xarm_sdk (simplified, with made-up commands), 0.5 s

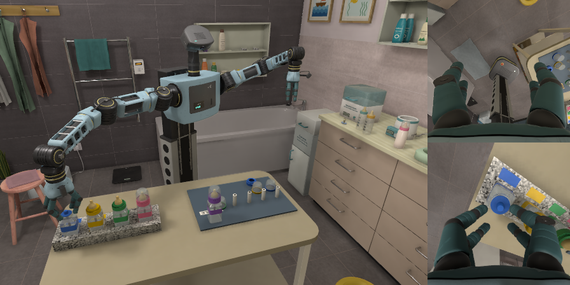R 207 -778 142, -1 0 -100, 1 100 0, 34, tips 19 -25 131, 19 25 131, -19 24 131, -19 -24 131. L 428 363 369, 0 0 -100, 52 -86 0, 112, tips 19 66 131, 19 -66 131, -19 -66 131, -19 66 131. Base. Camera 1104 -968 757, -62 66 -42, 73 69 0
right.set_servo_cartesian([206.6, -778.1, 142.1, -179.9, -0.4, 179.3])
right.set_gripper_position(262)
right.move_thumb(18.5, -25.5, 131.1)
right.move_index(18.6, 25.2, 130.7)
right.move_middle(-18.6, 23.7, 130.9)
right.move_ring(-18.6, -24.1, 131.0)
left.set_servo_cartesian([427.9, 363.1, 369.2, -179.9, 0.0, 31.0])
left.set_gripper_position(850)
left.move_thumb(18.6, 66.1, 131.0)
left.move_index(18.6, -66.1, 131.1)
left.move_middle(-18.6, -66.1, 131.0)
left.move_ring(-18.6, 66.1, 131.0)
base.move(0.0, 0.0, 0.0)

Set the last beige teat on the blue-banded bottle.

right.set_servo_cartesian([220.7, -740.2, 200.3, -180.1, -0.1, 187.4])
right.set_gripper_position(284)
right.move_thumb(18.5, -26.6, 131.0)
right.move_index(18.6, 26.5, 130.8)
right.move_middle(-18.6, 26.1, 130.7)
right.move_ring(-18.6, -26.7, 130.8)
left.set_servo_cartesian([427.8, 363.3, 369.2, -179.9, 0.1, 31.1])
base.move(0.0, 0.1, 0.0)
